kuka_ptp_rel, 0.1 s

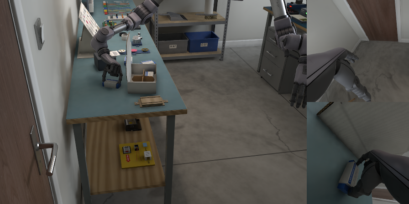R joints 20 37 60 84 -74 -125, 528 -460 36, 53 4 -85, 2 100 6, 49, tips 14 2 124, 24 89 126, 5 43 74, -11 40 66, -27 38 59. L joints 23 23 87 24 -73 -1, 593 424 146, 0 0 -100, -100 0 0, 96, tips 15 12 123, 26 -105 124, 5 -106 125, -16 -106 122, -40 -102 103. Torso joints 523. Base. Camera 1836 276 771, -81 -31 -51, -36 93 0

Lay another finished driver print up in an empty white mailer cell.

R: PTP_REL {A1 -0.09, A2 0.12, A3 0.18, A4 0.09, A5 -0.02, A6 0.10}
R: GRIP(32.2)
R: SET_thumb({thumb_x 0.2, thumb_y 7.6, thumb_z 0.0})
R: SET_index({index_x -0.6, index_y -7.4, index_z 0.0})
R: SET_middle({middle_x 0.0, middle_y 0.0, middle_z -2.1})
R: SET_ring({ring_x 0.3, ring_y -0.1, ring_z -1.5})
R: SET_little({little_x -0.4, little_y -0.1, little_z -2.1})
